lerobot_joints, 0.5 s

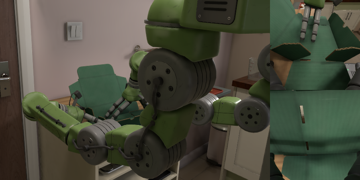R joints -13 16 48 53 47 -134 -30, 622 -78 871, 22 1 -98, -4 100 0, 126, tips 18 -101 127, 18 103 128, -18 102 129, -18 -102 129. L joints 14 12 50 36 113 -130 50, 586 95 896, 5 -91 -42, -100 -5 -1, 126, tips 19 101 127, 18 -103 128, -18 -101 129, -18 101 129. Torso joints 618. Base. Camera -285 562 1327, 77 -57 -29, -58 -81 5
{"right_j1.pos": -13.3, "right_j2.pos": 16.5, "right_j3.pos": 48.5, "right_j4.pos": 53.0, "right_j5.pos": 47.5, "right_j6.pos": -134.0, "right_j7.pos": -30.3, "right_grip.pos": 100, "right_thumb_x.pos": 18.3, "right_thumb_y.pos": -101.1, "right_thumb_z.pos": 126.8, "right_index_x.pos": 18.4, "right_index_y.pos": 102.6, "right_index_z.pos": 128.2, "right_middle_x.pos": -18.4, "right_middle_y.pos": 102.4, "right_middle_z.pos": 128.8, "right_ring_x.pos": -18.4, "right_ring_y.pos": -102.1, "right_ring_z.pos": 128.8, "left_j1.pos": 14.1, "left_j2.pos": 12.5, "left_j3.pos": 49.6, "left_j4.pos": 36.2, "left_j5.pos": 113.1, "left_j6.pos": -129.9, "left_j7.pos": 49.6, "left_grip.pos": 100, "left_thumb_x.pos": 18.7, "left_thumb_y.pos": 100.8, "left_thumb_z.pos": 127.1, "left_index_x.pos": 18.4, "left_index_y.pos": -103.0, "left_index_z.pos": 128.0, "left_middle_x.pos": -18.4, "left_middle_y.pos": -101.3, "left_middle_z.pos": 129.5, "left_ring_x.pos": -18.4, "left_ring_y.pos": 101.4, "left_ring_z.pos": 129.2, "t1.pos": 618.5, "forward.pos": 0.0, "left.pos": 0.0, "turn_left.pos": 0.0}

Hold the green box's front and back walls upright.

{"right_j1.pos": -13.4, "right_j2.pos": 15.7, "right_j3.pos": 46.5, "right_j4.pos": 54.2, "right_j5.pos": 45.5, "right_j6.pos": -131.5, "right_j7.pos": -32.2, "right_grip.pos": 100, "right_thumb_x.pos": 19.6, "right_thumb_y.pos": -97.7, "right_thumb_z.pos": 128.9, "right_index_x.pos": 18.4, "right_index_y.pos": 97.9, "right_index_z.pos": 131.0, "right_middle_x.pos": -18.4, "right_middle_y.pos": 102.8, "right_middle_z.pos": 128.3, "right_ring_x.pos": -18.4, "right_ring_y.pos": -102.3, "right_ring_z.pos": 128.6, "left_j1.pos": 14.9, "left_j2.pos": 13.3, "left_j3.pos": 47.7, "left_j4.pos": 34.4, "left_j5.pos": 117.3, "left_j6.pos": -128.8, "left_j7.pos": 47.5, "left_grip.pos": 84, "left_thumb_x.pos": 18.6, "left_thumb_y.pos": 64.6, "left_thumb_z.pos": 145.6, "left_index_x.pos": 18.4, "left_index_y.pos": -51.9, "left_index_z.pos": 150.5, "left_middle_x.pos": -18.4, "left_middle_y.pos": -46.3, "left_middle_z.pos": 150.6, "left_ring_x.pos": -18.4, "left_ring_y.pos": 46.0, "left_ring_z.pos": 151.0, "t1.pos": 617.5, "forward.pos": -0.1, "left.pos": 0.0, "turn_left.pos": 0.0}
